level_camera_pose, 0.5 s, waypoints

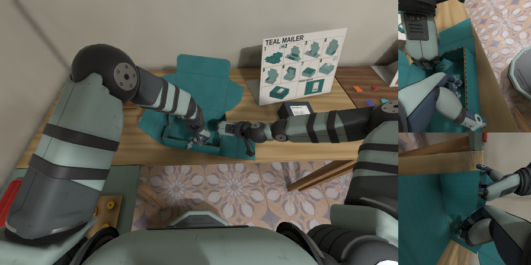R 108 606 394, 4 80 60, -99 -4 12, 0, tips 13 31 104, 17 41 105, 3 42 105, -10 42 101. L -8 612 320, -37 90 -25, -76 -44 -47, 52, tips 14 7 103, 13 -79 106, 6 -37 63, -8 -34 55. Base. Head -1 58. Camera 644, 0 85 53, 100 0 0
R527651349504580560401496512000t500500500i500500500m500500500r500500500 L498653330463590475424456453052t500500500i500500500m500500500r500500500 B500500500 E500500

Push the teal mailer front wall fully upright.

R527658346497580560402486514000t509531483i498483492m501493497r501496498 L497655330461588474425453453054t501500500i497496499r500500501
